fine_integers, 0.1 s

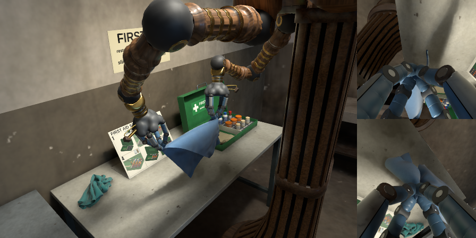R 343 36 1163, -10 27 -96, 4 96 27, 5, tips 0 -12 180, 9 -2 181, 0 13 179, -14 1 178. L 393 445 1166, -12 -37 -92, 75 58 -32, 0, tips 0 9 180, 11 2 181, 0 -10 179, -10 -1 178. Base. Camera -231 1122 1678, 56 -73 -40, -81 -59 -5
34349,3600,116257,-419,-30040,-4197,538,0,-1182,18037,861,-175,18062,47,1316,17862,-1376,66,17832,39330,44496,116576,12868,27463,-6015,0,0,928,17970,1089,158,18082,28,-998,17869,-977,-124,17782,0,0,0

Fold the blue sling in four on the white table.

33328,3765,114283,-211,-30101,-4088,0,0,1525,16269,-2712,-47,15232,-11,-2177,15423,1840,19,15567,38228,44639,114794,12878,27486,-5946,0,0,-1576,16285,-2667,-5,15331,-30,2321,15375,2187,-2,15475,6,-3,-3
